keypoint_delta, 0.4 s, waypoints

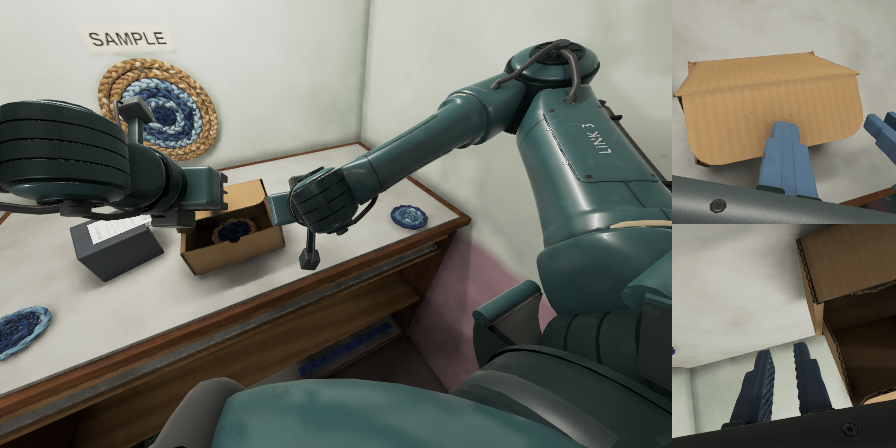R -81 275 367, -33 59 74, -92 -4 -38, 18. L -202 223 304, -3 71 70, 100 -1 5, 0. Base. Camera 394, 0 66 75, 100 0 0

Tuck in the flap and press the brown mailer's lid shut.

R526453571487532483425509415 L500511500 B500500500
